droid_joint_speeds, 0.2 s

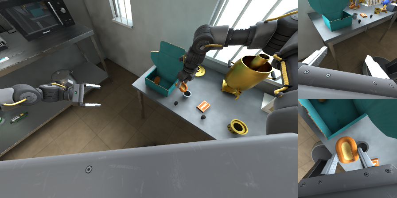R joints 102 34 -113 103 -71 5 -51, 525 -258 935, 2 1 -100, 48 -88 0, 56. L joints 81 69 -111 107 -15 29 -136, 480 268 935, 18 -86 -48, -98 -10 -18, 110. Torso joints 747. Base. Camera 119 -6 1428, 53 -5 -85, -9 -100 0

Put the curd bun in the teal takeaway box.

[0.06, -0.66, -0.20, -0.72, 0.19, 0.32, 0.06, 0.49, -0.01, 0.00, 0.00, -0.01, 0.01, 0.01, -0.01, 0.00, 0.003, 0.000, 0.000, 0.00]
